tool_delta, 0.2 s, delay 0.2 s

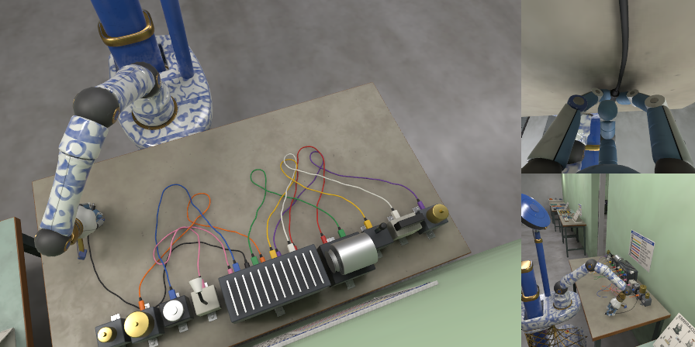R -476 1073 333, -5 84 54, -90 -27 34, 13, tips 0 -3 145, 8 18 142, 18 -11 95. Base. Camera 1086, 2 92 40, 100 -2 0

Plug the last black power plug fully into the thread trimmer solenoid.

R502501506499500500502t500483500i486478486m500500500 B500500499
